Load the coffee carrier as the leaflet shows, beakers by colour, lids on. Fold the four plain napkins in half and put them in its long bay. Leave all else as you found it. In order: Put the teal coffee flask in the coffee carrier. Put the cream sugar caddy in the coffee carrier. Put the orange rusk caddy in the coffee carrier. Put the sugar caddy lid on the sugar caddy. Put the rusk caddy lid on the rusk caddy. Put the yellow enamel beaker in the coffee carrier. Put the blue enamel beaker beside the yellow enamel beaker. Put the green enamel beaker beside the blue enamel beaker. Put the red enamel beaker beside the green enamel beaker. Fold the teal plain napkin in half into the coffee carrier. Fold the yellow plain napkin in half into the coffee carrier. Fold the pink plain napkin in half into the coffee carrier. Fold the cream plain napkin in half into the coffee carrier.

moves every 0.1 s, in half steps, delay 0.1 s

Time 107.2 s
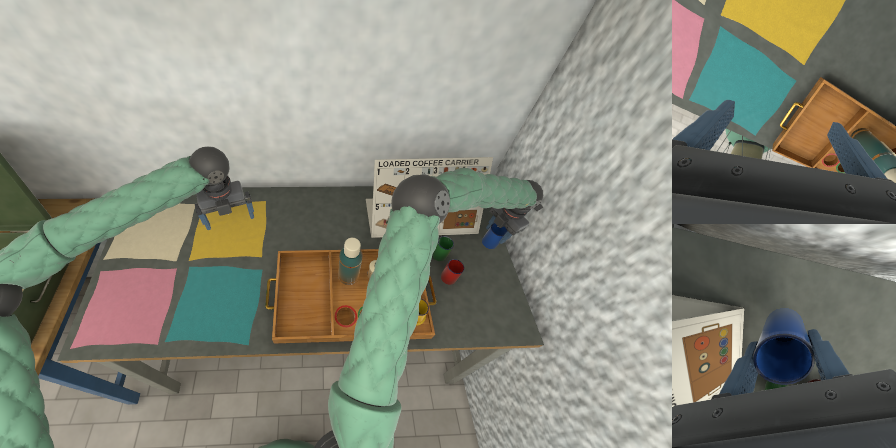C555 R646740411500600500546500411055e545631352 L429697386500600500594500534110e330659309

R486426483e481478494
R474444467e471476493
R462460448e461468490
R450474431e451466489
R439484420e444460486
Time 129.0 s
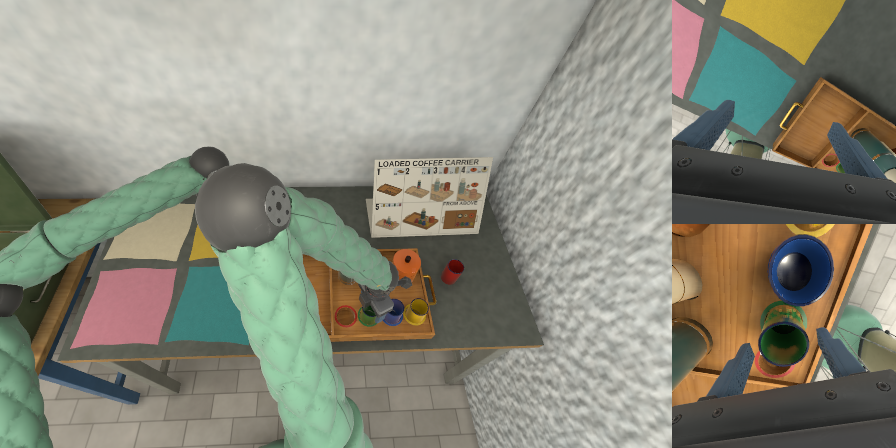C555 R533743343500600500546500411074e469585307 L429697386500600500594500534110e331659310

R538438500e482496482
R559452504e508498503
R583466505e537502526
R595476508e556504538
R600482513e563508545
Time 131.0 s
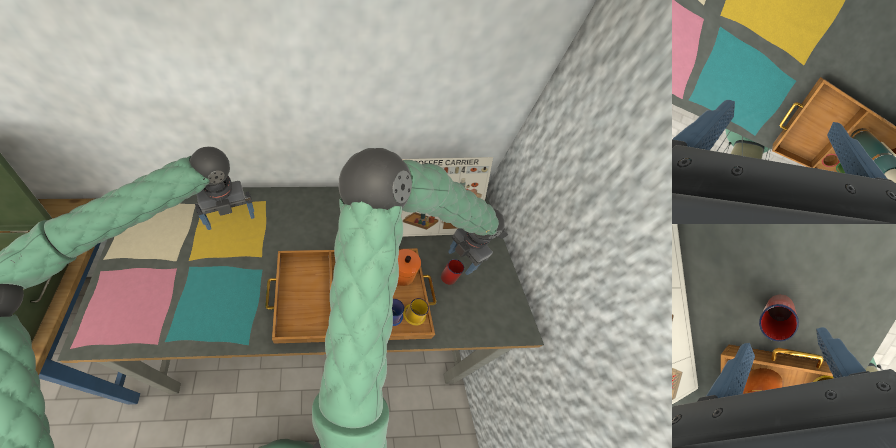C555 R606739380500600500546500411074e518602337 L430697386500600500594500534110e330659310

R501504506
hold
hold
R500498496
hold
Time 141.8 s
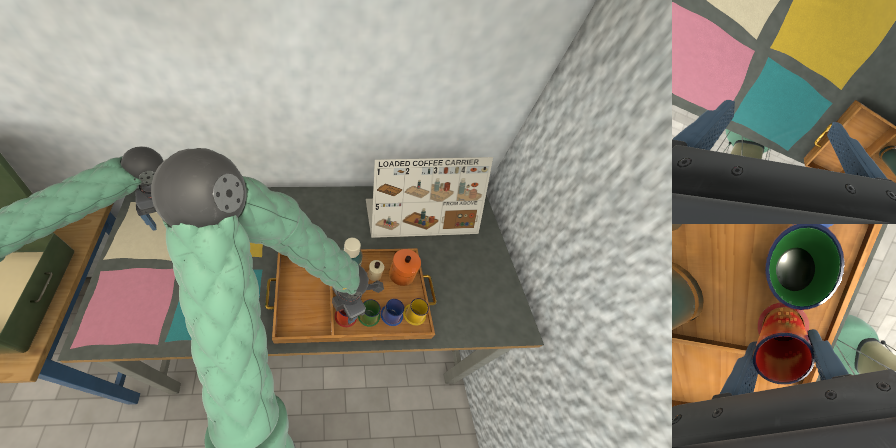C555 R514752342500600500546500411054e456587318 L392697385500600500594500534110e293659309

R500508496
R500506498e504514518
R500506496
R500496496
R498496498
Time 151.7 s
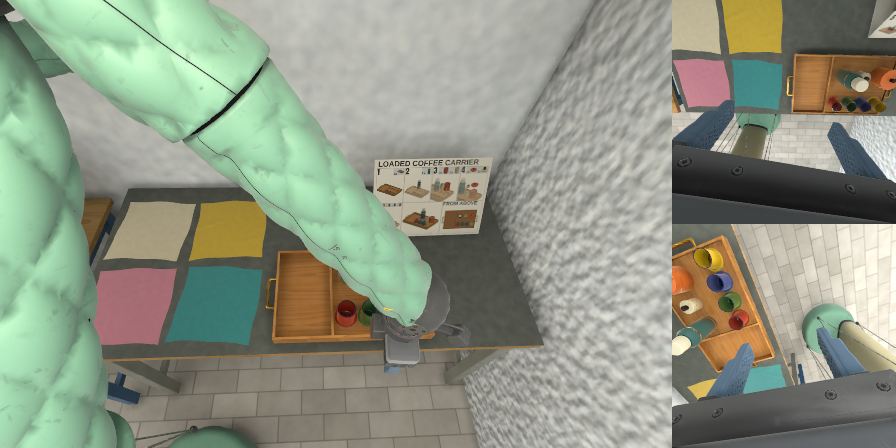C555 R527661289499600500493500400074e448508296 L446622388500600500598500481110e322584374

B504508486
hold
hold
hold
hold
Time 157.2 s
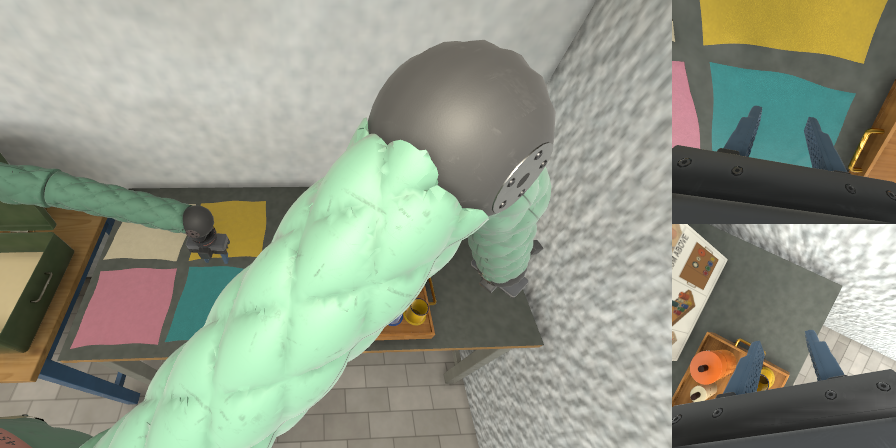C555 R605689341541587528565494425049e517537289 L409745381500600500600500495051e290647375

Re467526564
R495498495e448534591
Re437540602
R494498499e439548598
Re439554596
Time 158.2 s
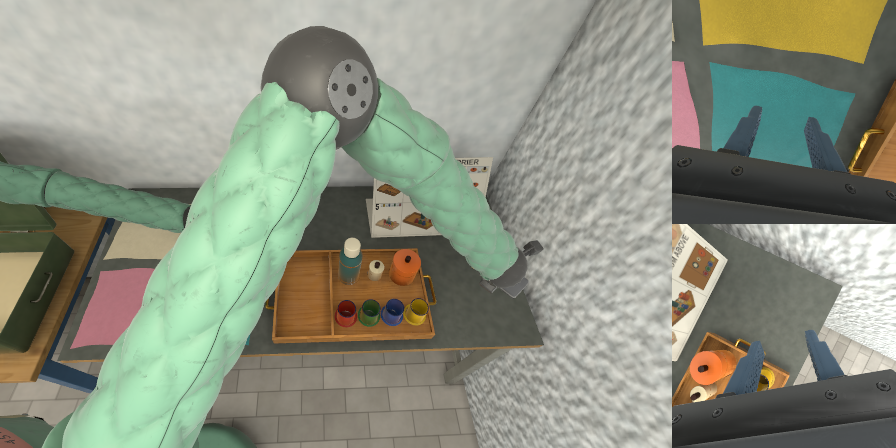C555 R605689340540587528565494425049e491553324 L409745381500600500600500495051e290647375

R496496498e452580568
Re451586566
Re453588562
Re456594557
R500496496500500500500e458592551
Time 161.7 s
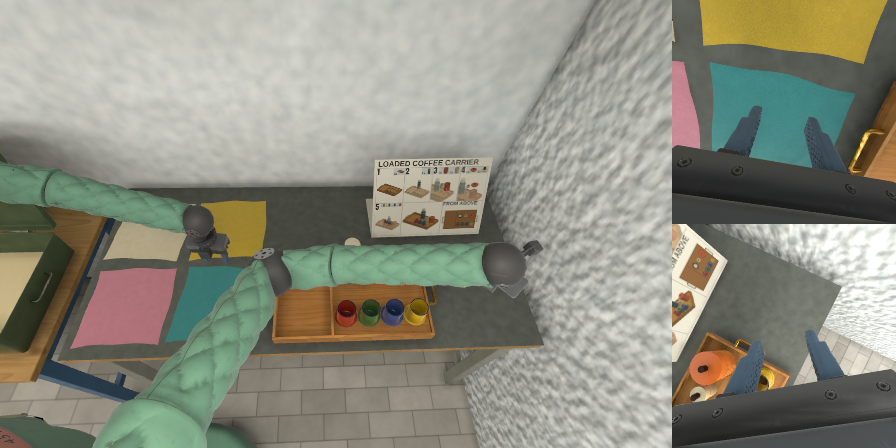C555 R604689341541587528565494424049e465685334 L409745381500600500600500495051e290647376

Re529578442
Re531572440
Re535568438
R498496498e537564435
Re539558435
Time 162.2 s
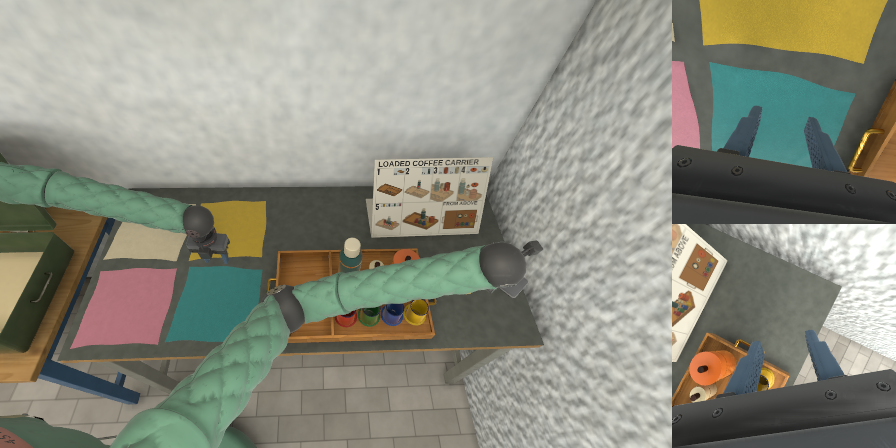C555 R604690340541587528565494424049e473704318 L409745381500600500600500495051e290647376

Re542554433
Re542550431
Re544544430
Re546538430
Re548534430
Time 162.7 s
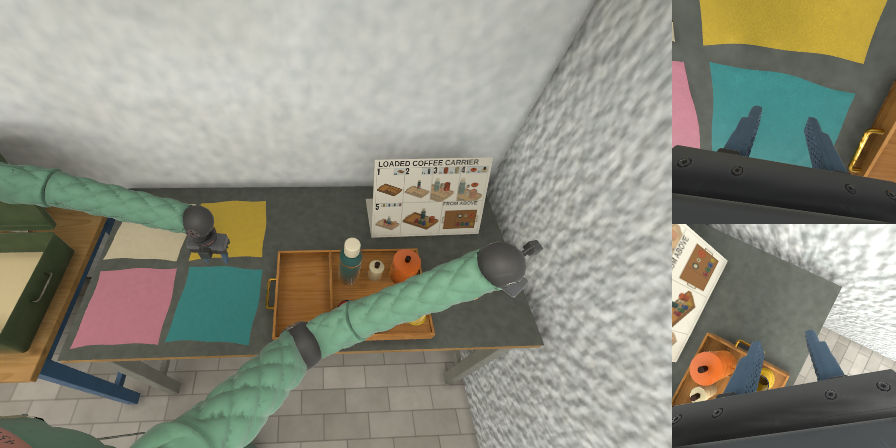C555 R604690340541587528565494424049e484717300 L409745381500600500600500495051e290647375

Re550528430
Re552524427
Re552520427
Re552514429
Re539508451
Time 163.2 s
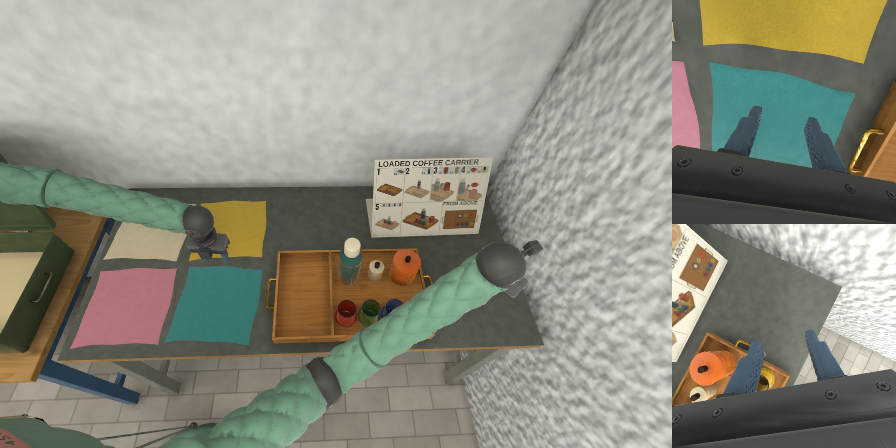C555 R604690340541587528565494424049e497724280 L409745381500600500600500495051e290647375

hold
hold
R496494500
hold
hold
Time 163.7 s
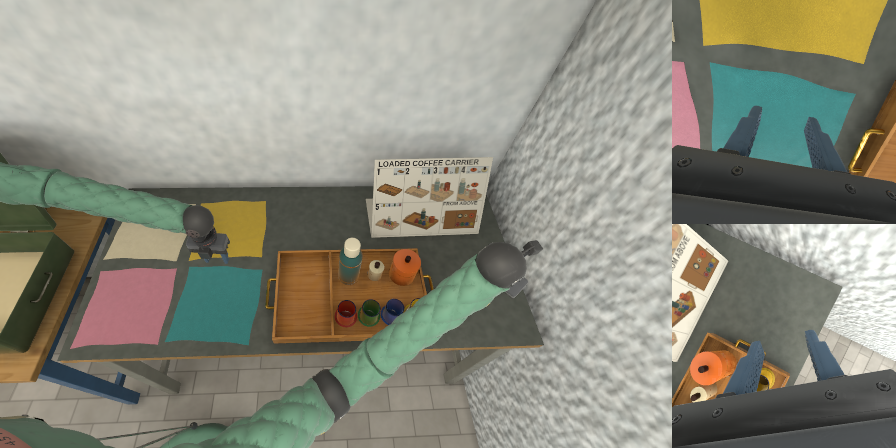C555 R604689341541587528565494424049e499724278 L409745381500600500600500495051e290647375

R492496499502498500500
R480496500502496502500
R456498503505492505500
R434498508507488507500
R411500512509484509500
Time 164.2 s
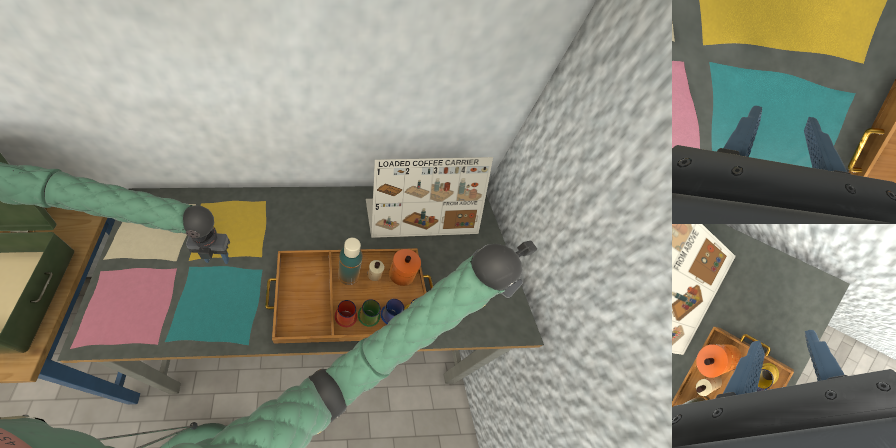C555 R597690342537587533569498428049e495726278 L409745381500600500600500495051e290647375

R395498514509480511500
R387500515510478513500
R387500515512478515500
R389502515512478515500e444520505
R397500514510480513500e495528444
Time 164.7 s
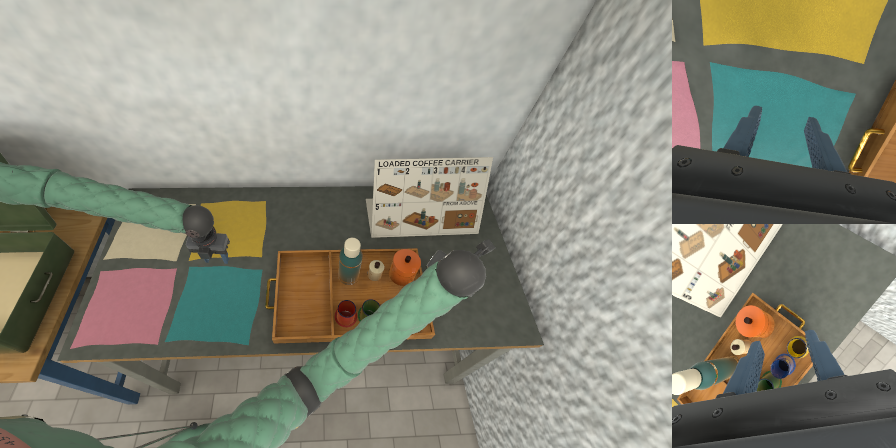C555 R570691346520586547581513442049e480732280 L409745381500600500600500495051e290647376

R395500512510480513500e525534406
R390502509510478513500e524530411
R388502509510478513500e503524437
R384504509507478511500e505520437
R386506503503482510500e523516423
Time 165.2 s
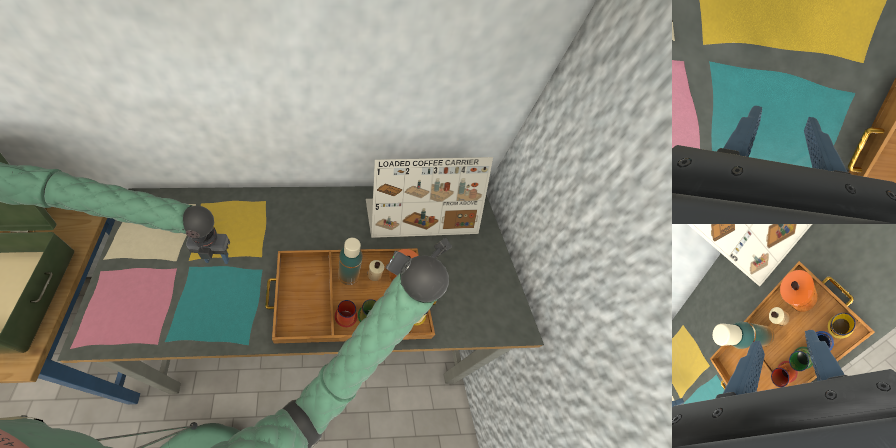C555 R543692349503584555588525459049e482740260 L409745381500600500600500495051e290647375

R386512493497484506500e545510406
R391516484493484505500e563498400
R393518478490484503500e573486403
R393518476488486501500e582474410
R389520477488486501500e589462419
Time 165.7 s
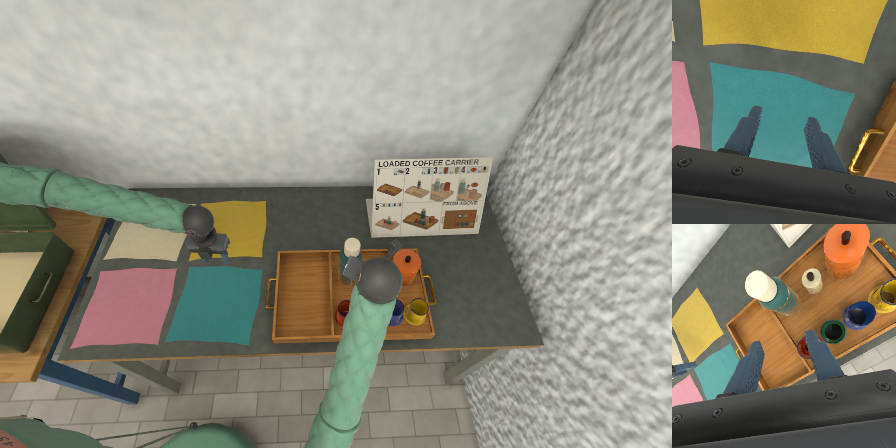C555 R515696346493587549592525469049e497739234 L409745381500600500600500495051e290647376

R393518478488486501500e593452435
R391520479488486501500e599442448
R393520478488486501500e599434466
R393520478488486501500e599426482
R393518476488486501500e595420501
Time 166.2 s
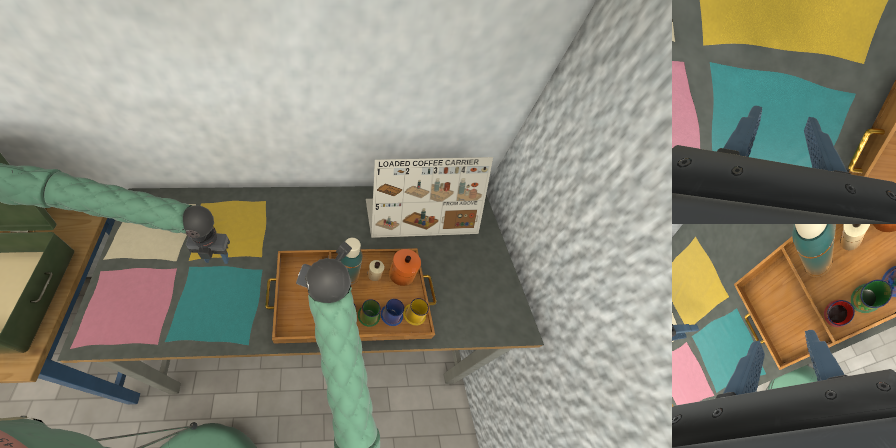C555 R488702341488592539595522477049e521724221 L409745381500600500600500495051e290647375

R393518476488488501500e587420520
R397518478488488501500e573426536
R409516480488488501500e543454543
R427512482490490503500e523472542
R446508486494494503500e514482535
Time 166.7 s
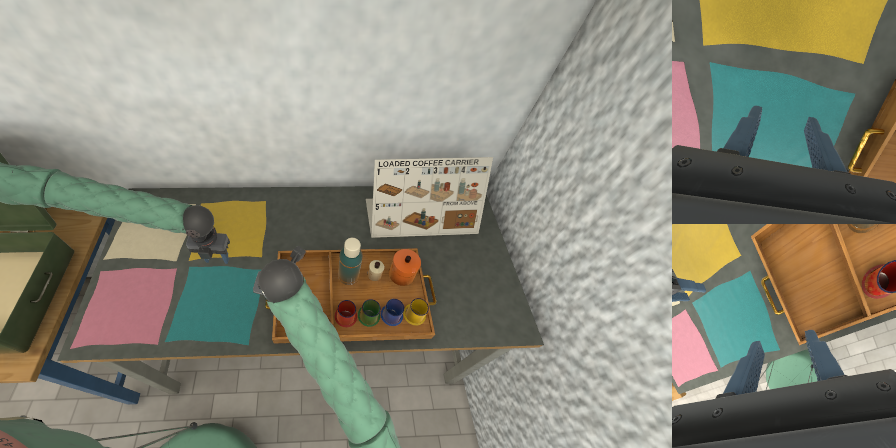C555 R464707336484595528597520485049e536710227 L409745381500600500600500495051e290647375

R469504492496496500500e511486525
hold
hold
hold
hold
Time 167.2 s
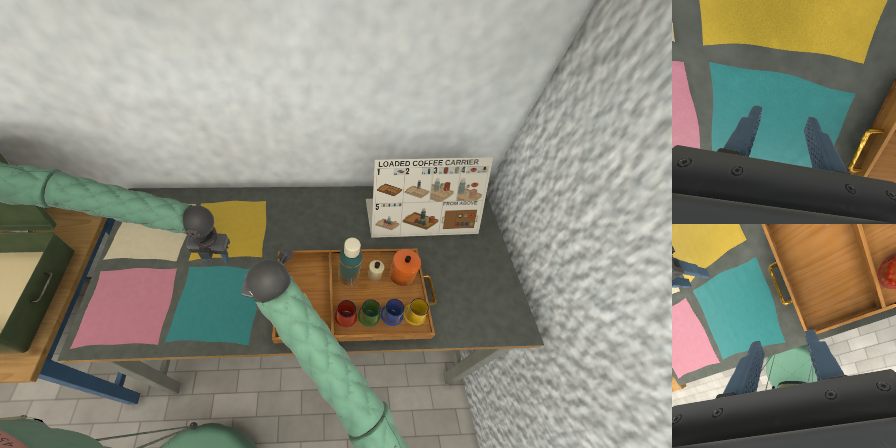C555 R460708335484595526597520486049e538707229 L409745381500600500600500495051e290647376

hold
R498498500
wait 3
R488502497
R475508495498498498500
R455518493493496495500e499494544
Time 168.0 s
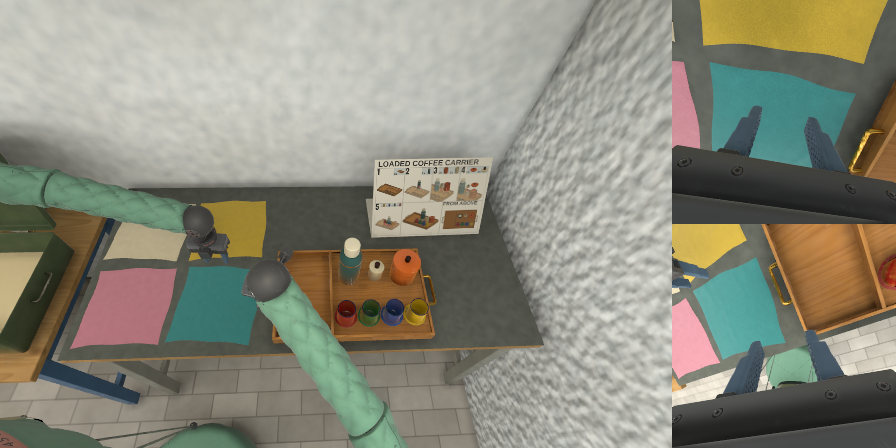C555 R459708335484595526597520486049e537709231 L409745381500600500600500495051e290647375

R439526491489496491500e500488566
R422534489487494489500e500482585
R412538486485492490500e499476597
R408540485485492490500e494472607
R408540485485492490500e478482607
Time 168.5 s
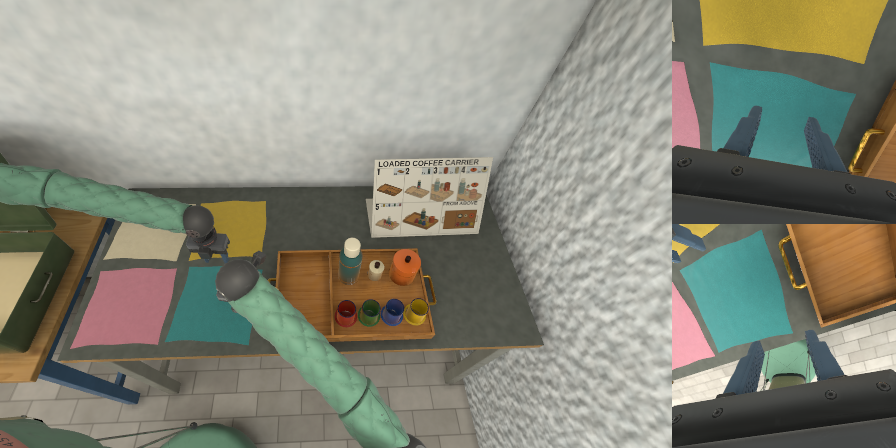C555 R442717333491598515599511489049e537703251 L409745381500600500600500495051e290647376

R408542485485492490500e473482610
R412540486485492490500e471472614
R420546487487494491500e469478598
R426550490489496495500e456506568
R437556491494498497500
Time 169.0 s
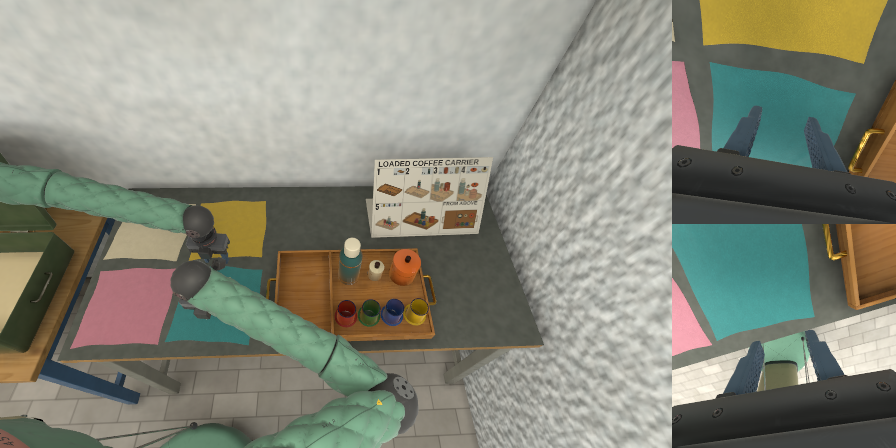C555 R420729330499600502600501495049e529700275 L409745381500600500600500495051e290647376

R445558494
R453556495
R461548496
R471536497
R484520498
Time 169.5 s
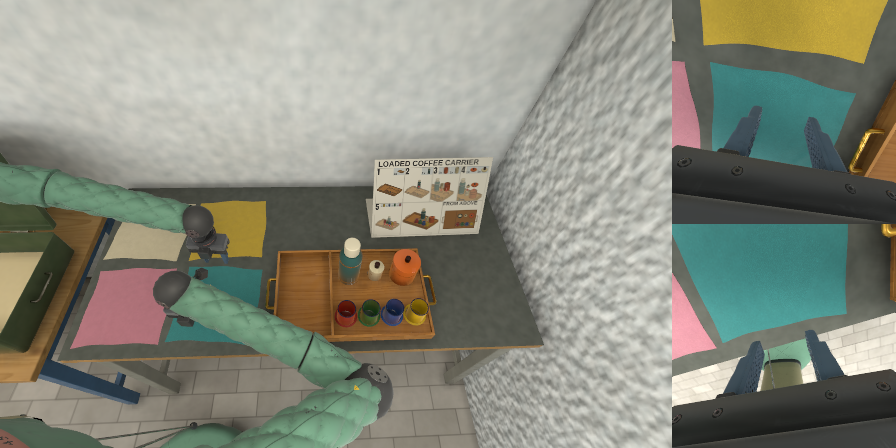C555 R408743329500600500600500495049e520709277 L409745381500600500600500495051e290647376

R492508499
hold
hold
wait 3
R500498496
hold
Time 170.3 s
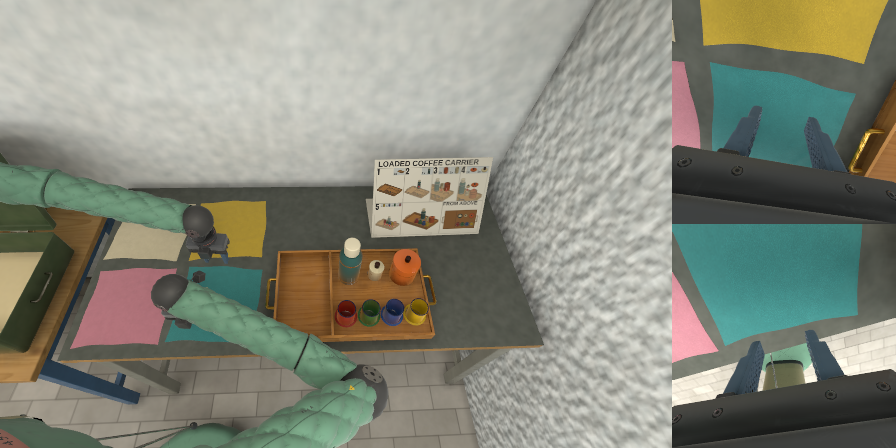C555 R407745329500600500600500495049e519709277 L409745381500600500600500495051e290647376

hold
hold
Re508484513
Re516464530
Re523450542
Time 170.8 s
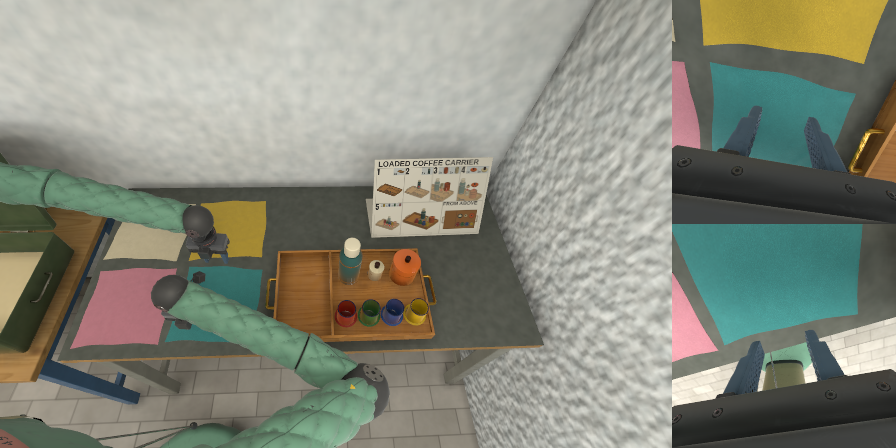C555 R407745329500600500600500495049e521706279 L409745381500600500600500495051e290647376

Re523446544
Re521442544
Re517442542
Re515442543
Re513442543
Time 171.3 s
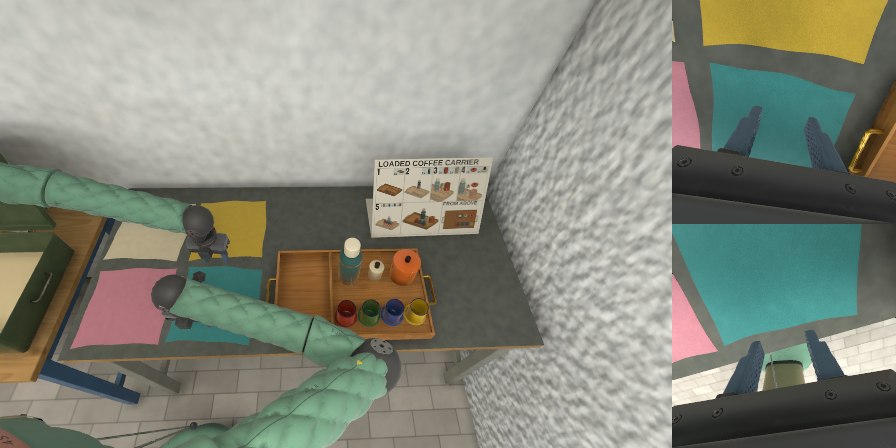C555 R407746329500600501600500495049e526692290 L409745381500600500600500495051e290647376

Re511440543
Re509440543
Re507440541
Re505440542
Re503438540
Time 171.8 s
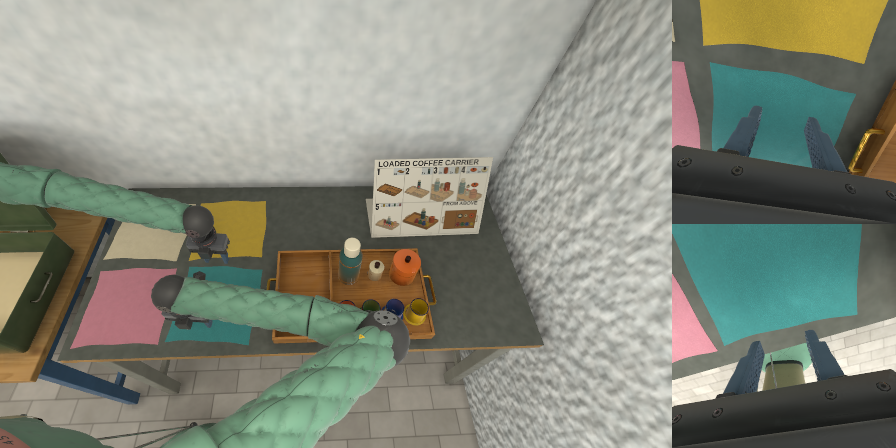C555 R407745329500600501600500495049e528677300 L409745381500600500600500495051e290647376

Re499440540
Re497438541
Re495438541
Re492436539
Re492436537
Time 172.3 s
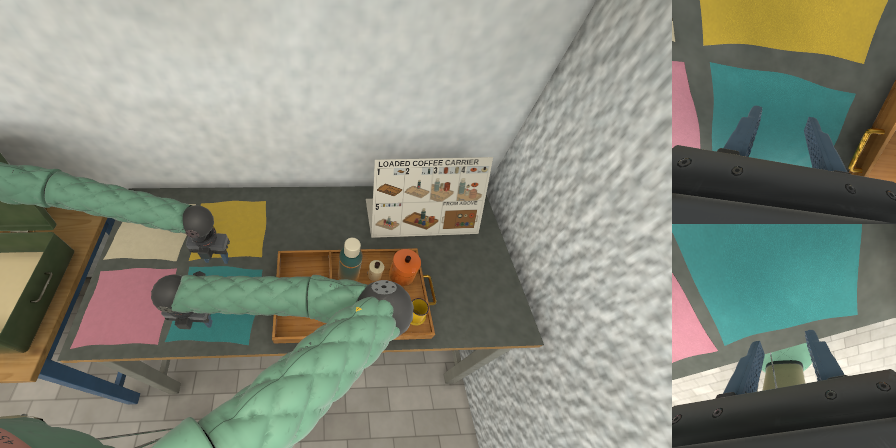C555 R407746329500600501600500495049e527662310 L409745381500600500600500495051e290647376

Re488436538
Re488444534
hold
hold
hold
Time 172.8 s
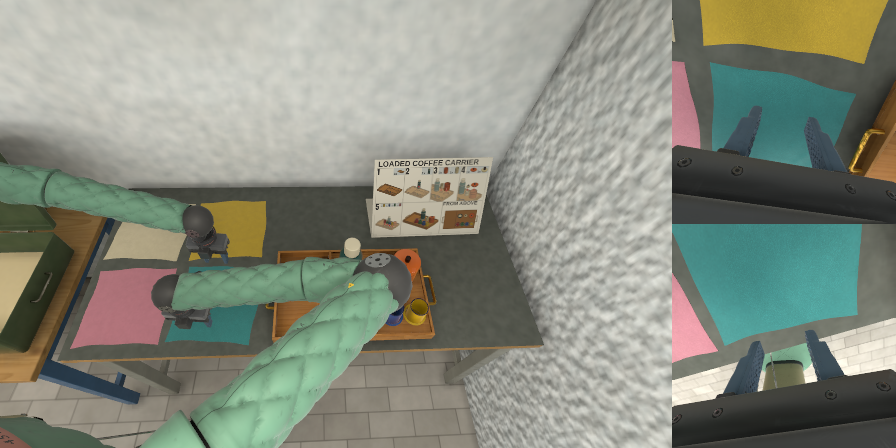C555 R407745329500600501600500495049e525651316 L409745381500600500600500495051e290647376

R500506498 L500506498
R500518498 L500518498
R500536496e494518499 L500536498
R500550496e492524499 L500550498
R500556498e490532497 L500558498
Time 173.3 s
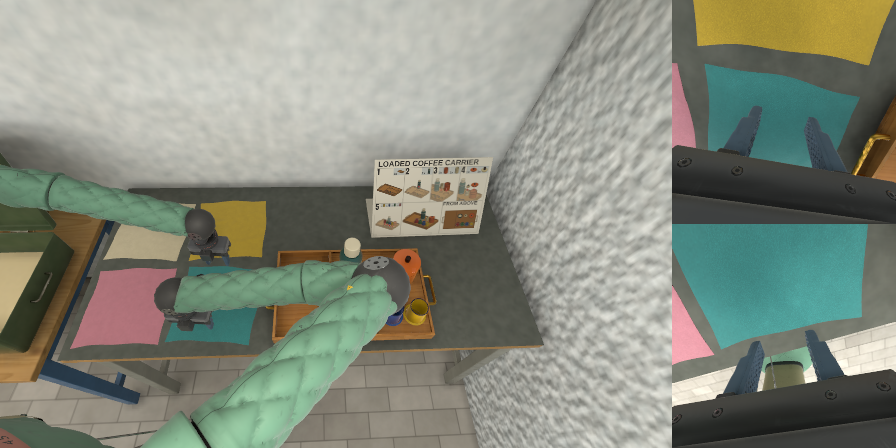C555 R407752329500600500600500495049e524655316 L409752381500600500600500495051e291651375

R500556498e492532497 L502556498500500498500
R500550498 L502548498
R500542498500500500500 L500540498
R500534496 L498534498
R500528496 L498530496
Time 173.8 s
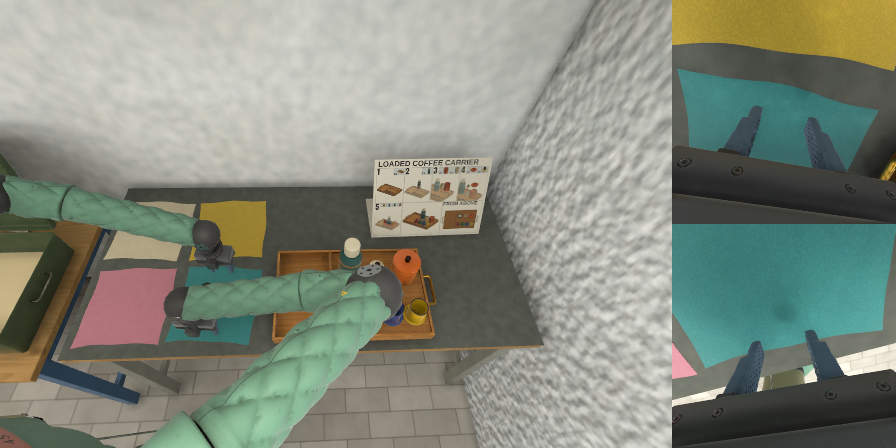C555 R407765329500600500600500495049e522662315 L409765381500600500600500495051e293658373

R500520498 L498520498
R500514500 L500512498
L500504498
hold
hold
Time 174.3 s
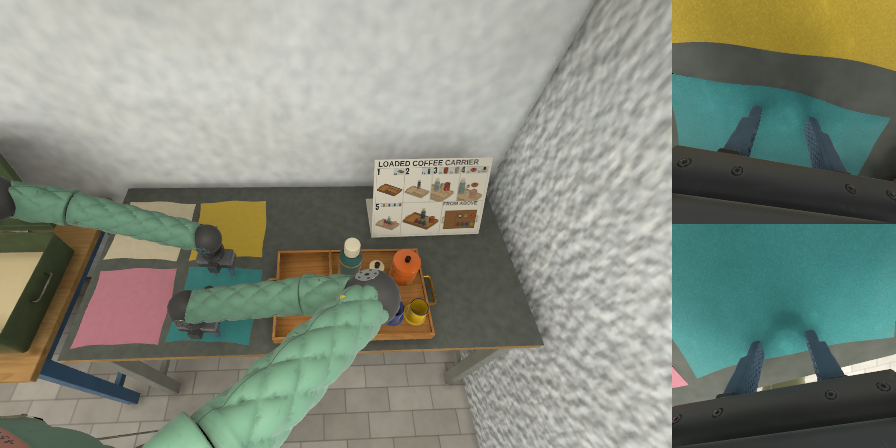C555 R407768329500600500600500495049e521664314 L409768381500600500600500495051e294661373

hold
hold
R498498498
L500496498
hold
hold
L500498498
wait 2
R500500498 L500500498
R500502498 L500502498
R500504498 L500502498
R498502498 L498502498
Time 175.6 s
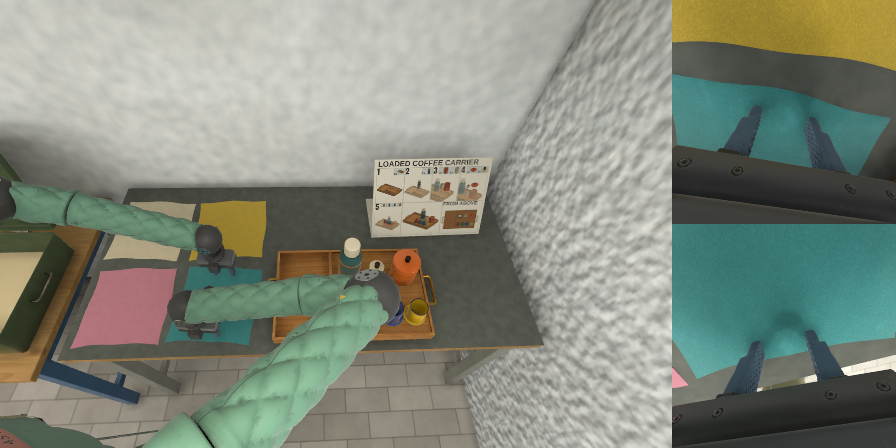C555 R407769329500600500600500495049e521664314 L409769381500600500600500495051e294661373

R498502498 L498504498
R498502498 L498504498
R500504498 L500504498
R500504498500500500495 L500502498500500500493
R500504498
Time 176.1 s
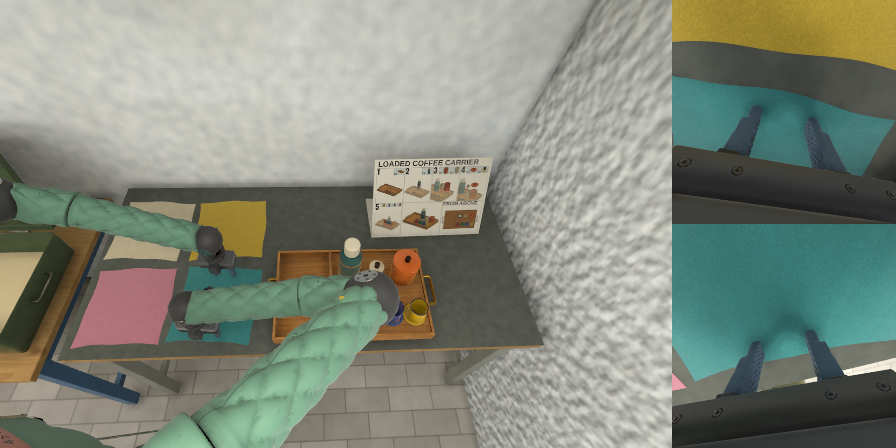C555 R407770329500600500600500495049e521665314 L409770381500600500600500495051e295662372

R500502498
R500504498 L500502498
hold
hold
R498502498500500500494 L500502498500500500494
hold
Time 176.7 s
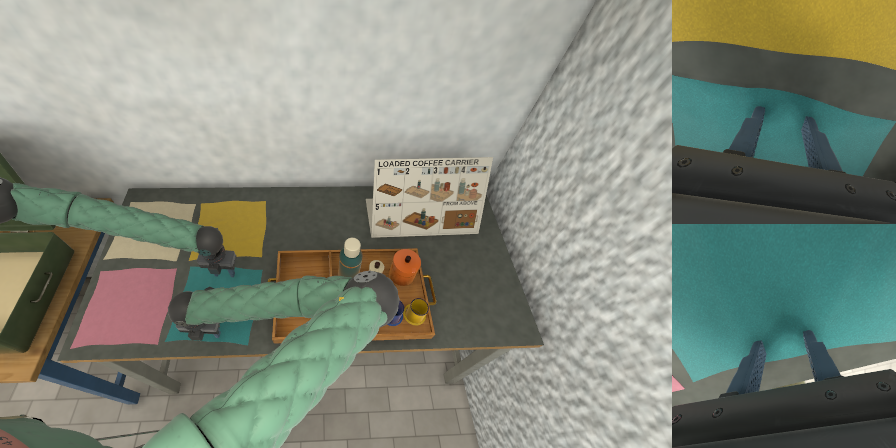C555 R407770329500600500600500495040e521665314 L409770381500600500600500495045e295662372

hold
hold
R500502498500500500494 L498502498500500500494
hold
R500504498500500500494 L500502498500500500494
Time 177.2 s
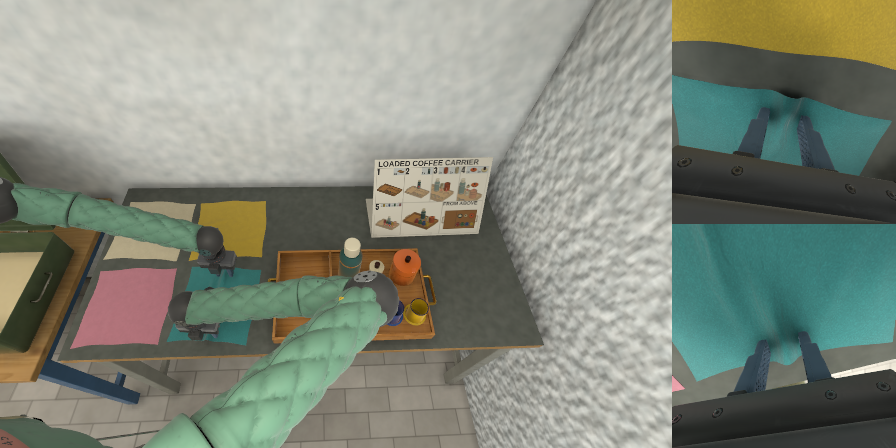C555 R407770329500600500600500495034e521665314 L409770381500600500600500495034e295662372

hold
R500502498500500500493 L498504498500500500494
L498502498
R500502498500500500494 L498502498500500500493
hold
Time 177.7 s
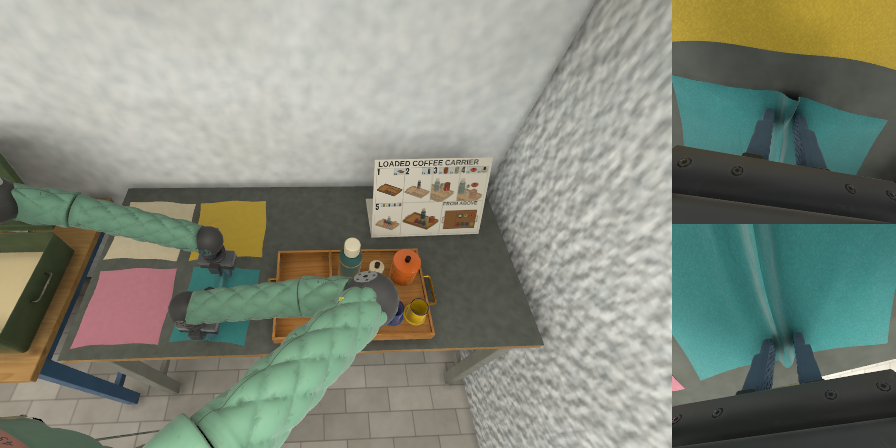C555 R407770329500600500600500495018e521665314 L409770381500600500600500495017e295662372

R498502498500500500494 L498502498500500500494
hold
R498504498500500500496 L498502498500500500496
hold
R500502498502500500497
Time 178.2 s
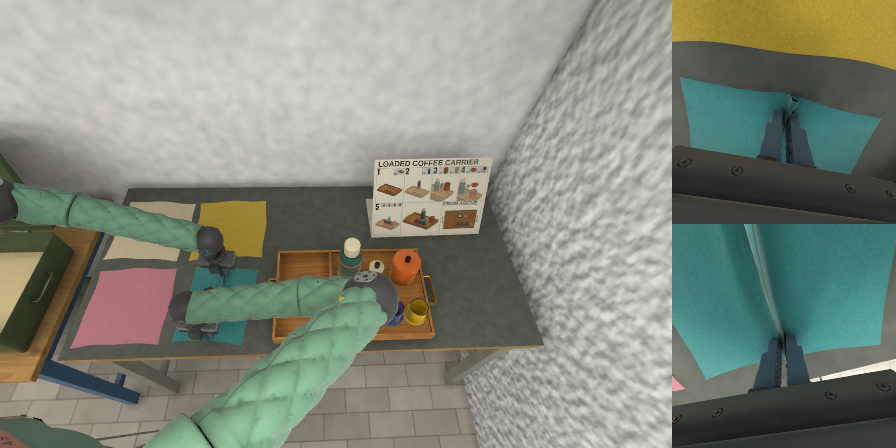C555 R407770329500600499600500496007e521665314 L409770381500600500600500495007e295662372

hold
L498504498500500500495
hold
R500504498 L498502498
hold
hold
R500502498
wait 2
R500504498
hold
R500502498
hold
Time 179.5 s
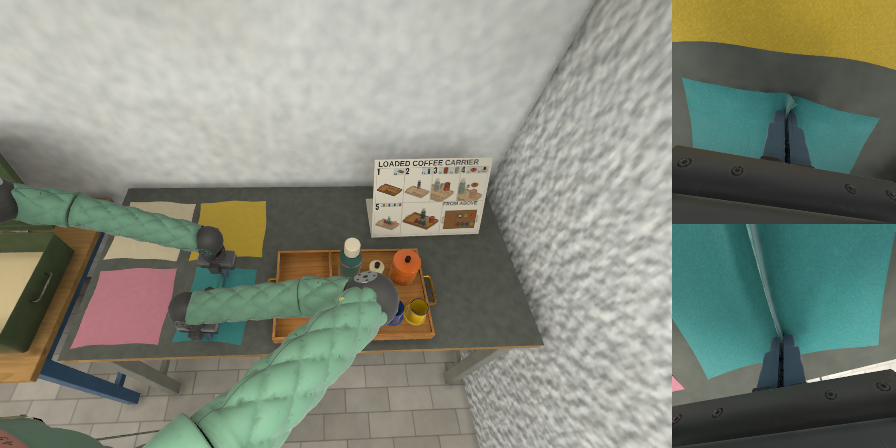C555 R407770329500600500600500496002e521666314 L409770381500600500600500495002e295662372

L498504498
R500504498
L498502498
hold
R500502498
hold
hold
R500504498
hold
L498504498
R500502498
L498502498
hold
R500504498
hold
R500504498500500500500
R500502498
L498504498
hold
R500504498 L498502498
hold
hold
hold
R500502498
L498504498
hold
R500504498 L498502498
hold
hold
hold
R500502498
L498504498
hold
R500504498 L498502498
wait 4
R500502498
L498504498
hold
hold
R500498498 L498498498
R500494498 L498494498
R500482498 L498482498
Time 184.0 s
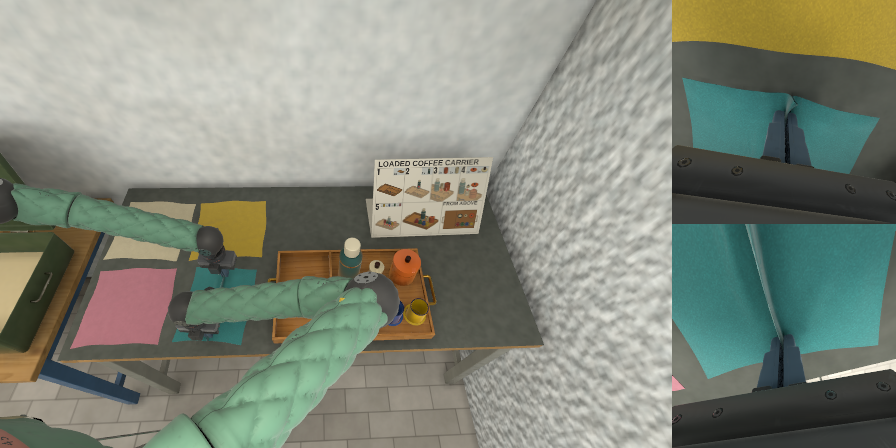C555 R407770329500600500600500496002e521666314 L409770381500600500600500495002e295662372

R498470498 L500470498
R498458496 L500458498
R498452496 L500450496
R500446498e509468507 L498444496e497474506
R500440498e509464507 L498440498e497470508
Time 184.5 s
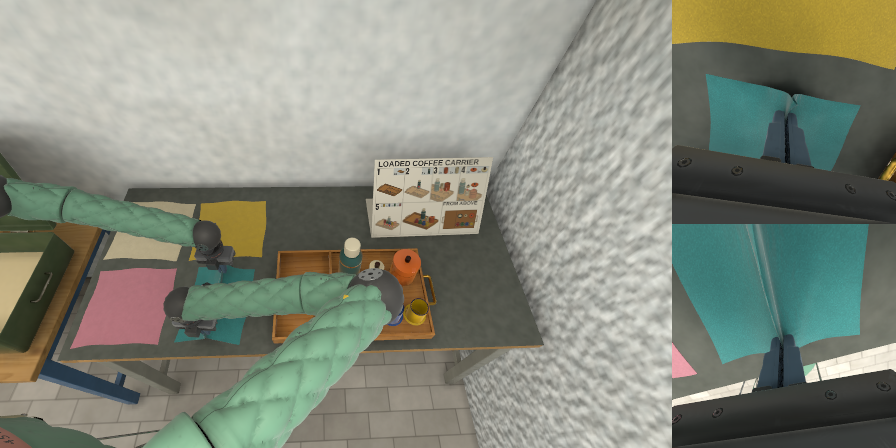C555 R407760329500600500600500496002e523661314 L409760381500600500600500495002e292657373

R498438498e509464507 L498438500e499470508
R498440496e509468505 L500440498e497476506
R500438498e509466505 L500436498e497474506
R500438498e508466503 L500438498e497474506
R502442500e510466501 L502440498e501476506
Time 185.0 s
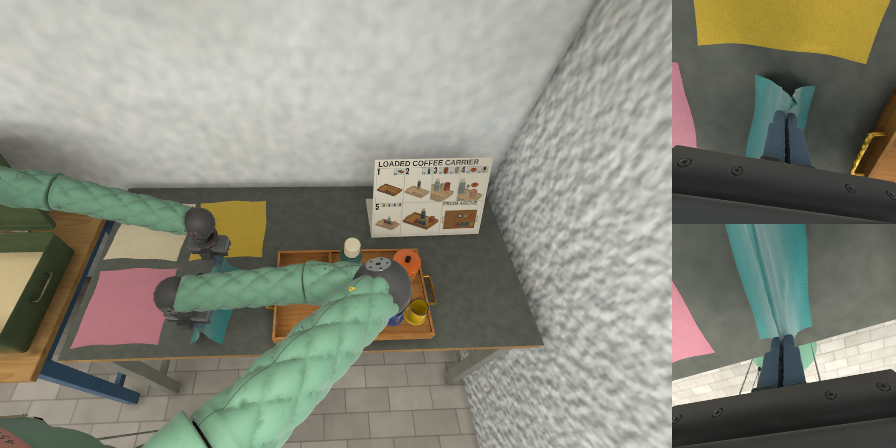C555 R407745329500600500600500496002e526652316 L409745381500600500600500495002e290649375

R508442499e514464498 L506442499e505478505
R518448500e521464491 L516448500500498498500e511484505
R530454502500498498500 L529454503e523488507
R545464505500498496500 L541462505500498498500e535494508
R557470505500496496500 L551468506500496496500e545498509
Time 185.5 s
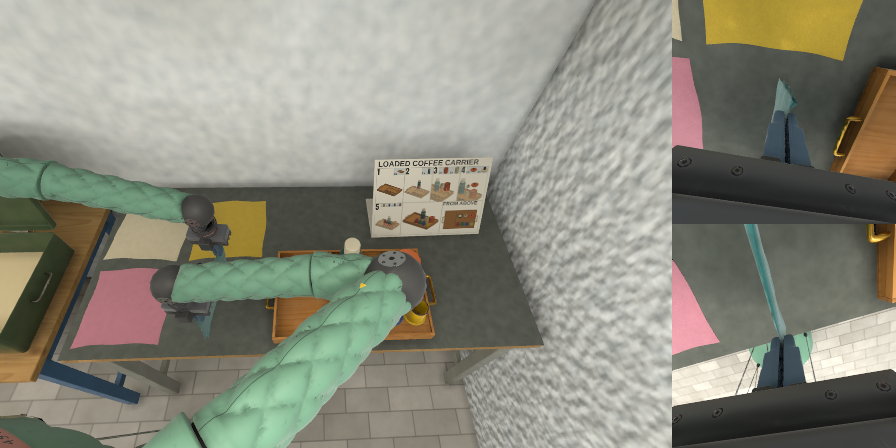C555 R413732330501600500600499496002e532642312 L415733382501600500600499496002e293643377

R569474506500496496500 L561474507502496496500
R578478509499496494500 L567478508501494494500
R579482507499496494500 L571480508501496494500
R577486507499496494500e544470449 L569484508501496494500
R577488507501496492500e541470451 L571488506501496494500
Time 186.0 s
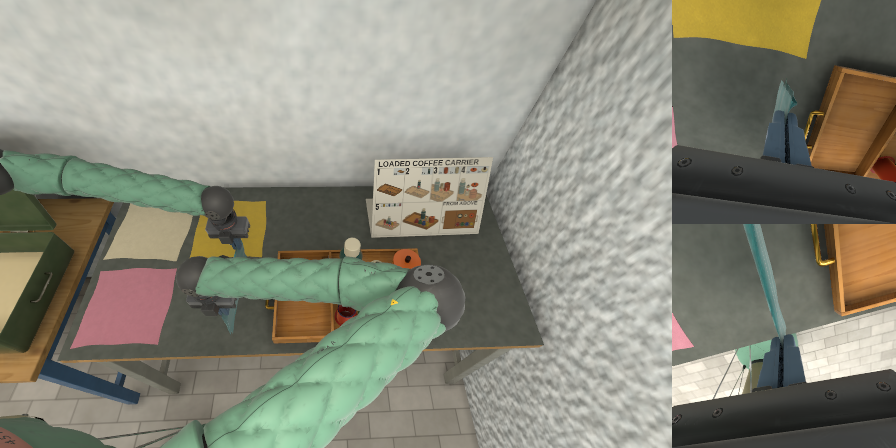C555 R433728332505600500600495500002e544634299 L432728385506600500600494500002e306643379

R575492505501498492500e535474454 L569490506501496492500
R571494504501498492500 L567494504501498492500
R569496504499498492500 L567496504501498492500e564512499
R567500502499498492500 L566498500501500492500
R566500500499500492500 L565498503501500492500
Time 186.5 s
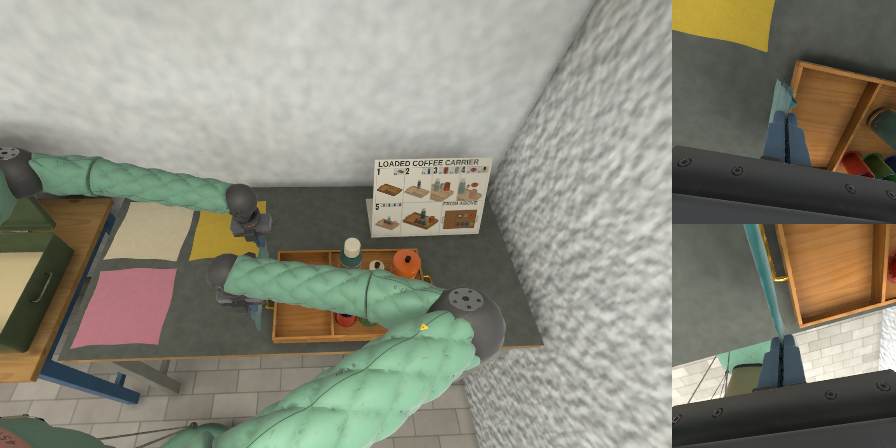C555 R452727334512599500599489502002e553629286 L451727386512599501599488502002e320645379

R566500498501500492500 L564502501501500492500
R566500500501500492500e520488461 L566500500501498490500
R566502500501500492500 L566500500501498490500e563518491
R567500502501498492500 L563500503501500492500
R564500501501498490500 L563500501501500492500
